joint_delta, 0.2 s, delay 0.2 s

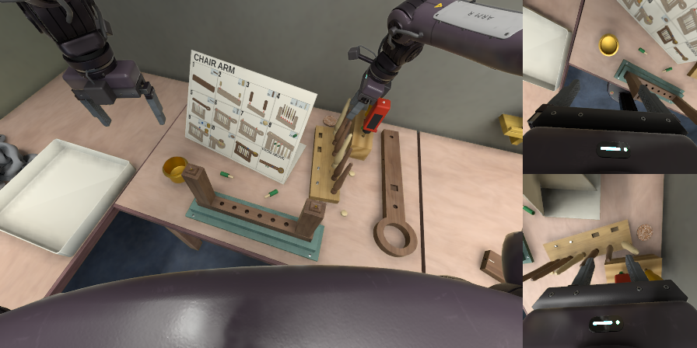R joints 104 34 -125 56 -63 33 50, 643 -311 201, 8 19 -98, 92 -40 0, 58. L joints 138 42 -133 102 -77 31 140, 488 262 333, 0 0 -100, 0 -100 0, 110. Torso joints 809. Base. Camera 125 -3 684, 51 -2 -86, -4 -100 0

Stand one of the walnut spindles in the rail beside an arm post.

R478497506496515490505500 L500500500499500500499500 B500500500
